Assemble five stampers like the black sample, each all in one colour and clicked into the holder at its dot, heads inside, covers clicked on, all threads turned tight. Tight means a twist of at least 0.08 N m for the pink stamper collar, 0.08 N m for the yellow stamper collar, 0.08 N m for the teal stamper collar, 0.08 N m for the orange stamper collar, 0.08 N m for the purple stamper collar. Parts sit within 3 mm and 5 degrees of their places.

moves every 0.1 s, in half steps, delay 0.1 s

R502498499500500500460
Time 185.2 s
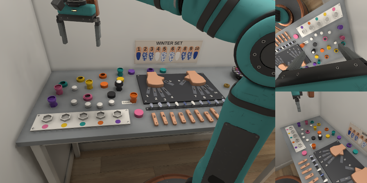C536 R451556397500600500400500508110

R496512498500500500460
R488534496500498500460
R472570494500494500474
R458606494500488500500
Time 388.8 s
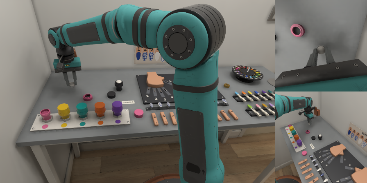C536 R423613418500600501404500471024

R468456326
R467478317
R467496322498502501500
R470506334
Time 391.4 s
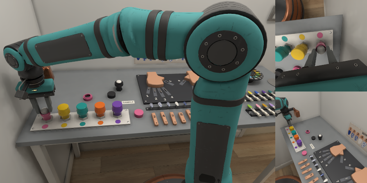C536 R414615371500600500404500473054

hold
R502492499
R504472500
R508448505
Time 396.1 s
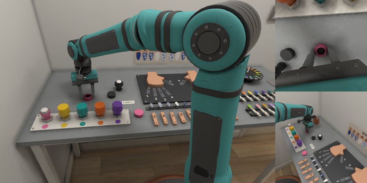C536 R445627409504599488405500468042

R479414471
R458392446
R434396414
R416414390
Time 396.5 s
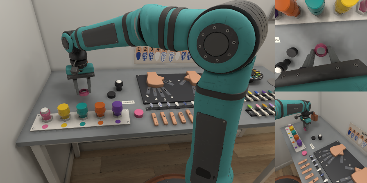C536 R440613403504599489405500468042

R402446373
R395472365
R397490369
R406500379
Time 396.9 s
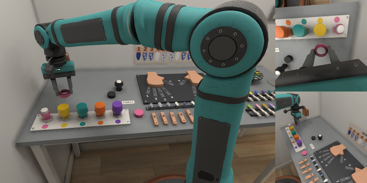C536 R425607383504599489405501468042

R427510404
R448516433
R471514462
hold
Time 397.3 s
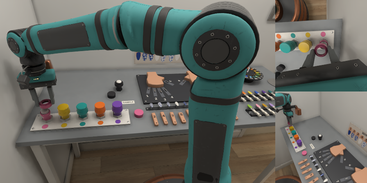C536 R415608372504599489405500468042

hold
hold
hold
R501508497
R502518499
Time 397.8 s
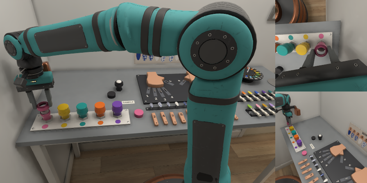C536 R414609370504599488405500468042

R502526499
R502526499
R502522499
R501518497
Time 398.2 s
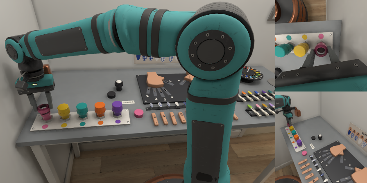C536 R414613370504599488405500468042

R501514497
R501512497501506502500
R502508499503544501500
R502504499500590500500
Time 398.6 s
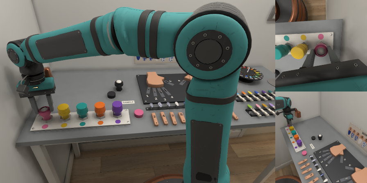C536 R414616370504599489405500470042

R502504499500626500500
R502504499500644500500
R502504499500648500500
R501502497500650500500
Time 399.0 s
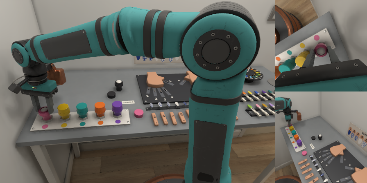C536 R414616370496599489405500531042

R501502497500648500500
R501502497500648500500
R501502497500646500500
R502502499500642500500
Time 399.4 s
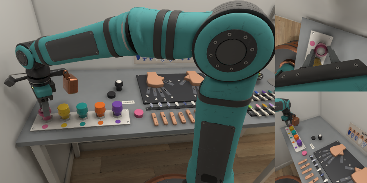C536 R414616370489599495455499589042

R502502499500616500500
R501502497500574500500
hold
hold
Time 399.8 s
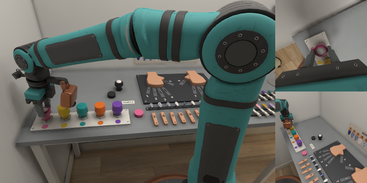C536 R414616370488599502508499600042

hold
hold
R502502499500502500510
R502502499500502500508
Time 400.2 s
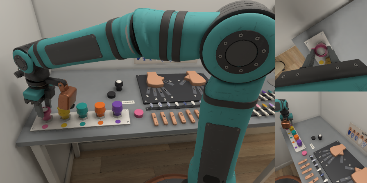C536 R414616370488599502514499599042

hold
R503496498500474500500
R502494496500432500500
R501494497500394500500
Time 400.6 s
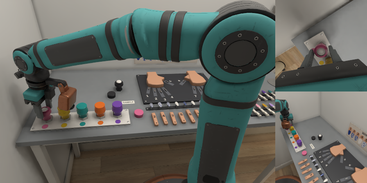C536 R414616370488599502509499600050

R501496497498370501500
R501496497498360501500
R502496496500354500500
R501496497500352500500
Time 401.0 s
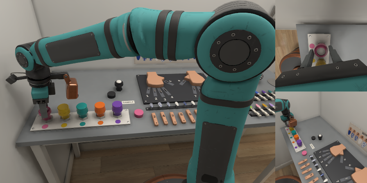C536 R414616370490599493446500584050

R502496499500350500500
R502498499500350500500
R503498498498350501500
R503496498498370501500
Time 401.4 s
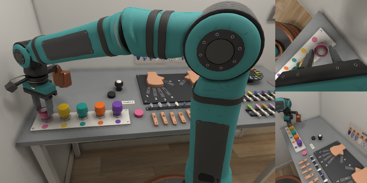C536 R414616370498599489402500520050

R502498499498412501500
R502498499500454500488
hold
hold
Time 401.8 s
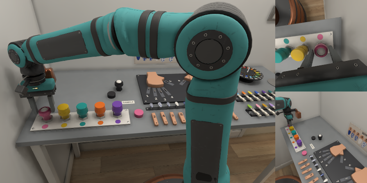C536 R414616370504599488404500473042

hold
R502496496500520500500
R501496497501562502500
R501496497501604502500
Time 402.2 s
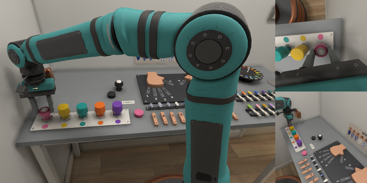C536 R414616370503599488403500476042

R501498497500632500500
R501498497500644500500
R502498499500648500500
R502498499500650500500
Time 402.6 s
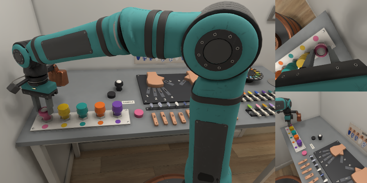C536 R414616370495599490409500541042

R502498499500648500500
R502498499498644501500
R502498499498640501500
R501498497498630501500
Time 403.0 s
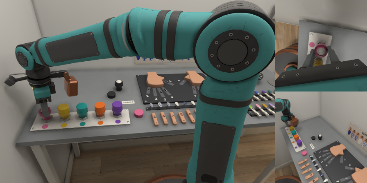C536 R414616370489599496465499594042

R501498497500594500500
R501498497500554500510
R501498497498522501508
hold
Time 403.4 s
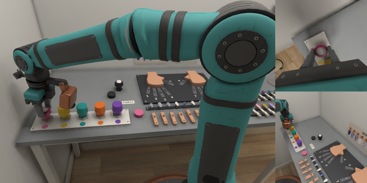C536 R414616370488599502513499599052

hold
R503496498500490500500
R503496498500456500500
R503496498500416500500
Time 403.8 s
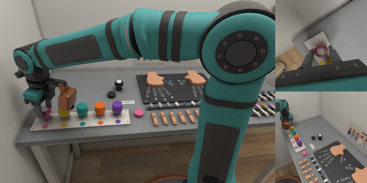C536 R414616370488599502514500599050

R502498499500384500500
R501498497500368500500
R501498497500358500500
R502496496500354500500
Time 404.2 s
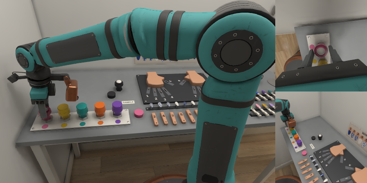C536 R414616370489599495456500590050

R503496498501350502500
R502496499501350502500
R502496499500350500500
R502498496500354500500
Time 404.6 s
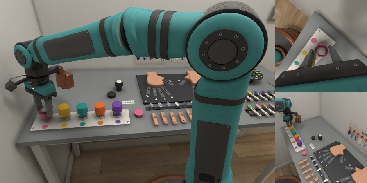C536 R414616370496599489405500531050

R501498497500386500500
R503498498500430500488
hold
hold
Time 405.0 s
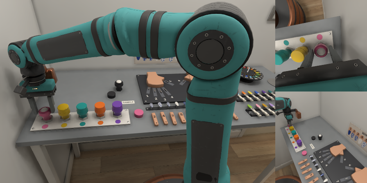C536 R414616370503599489403500474042

hold
R502496499500502500500
R501496497500536500500
R501496497500580500500
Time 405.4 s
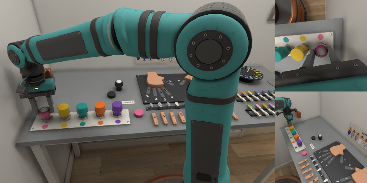C536 R414616370504599489404500472042

R501496497500618500500
R502498499500638500500
R502498499500646500500
R502498499500648500500
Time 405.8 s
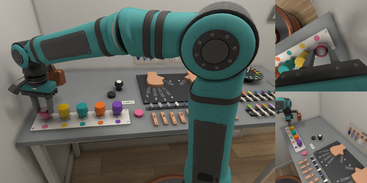C536 R414616370496599489405500530042

R502498499500648500500
R502498499500646500500
R502498499500644500500
R502498499500640500500
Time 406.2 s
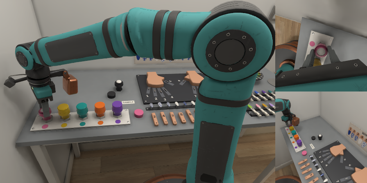C536 R414616370489599495454500589042

R503498498498616501500
R503498498498576501500
hold
hold
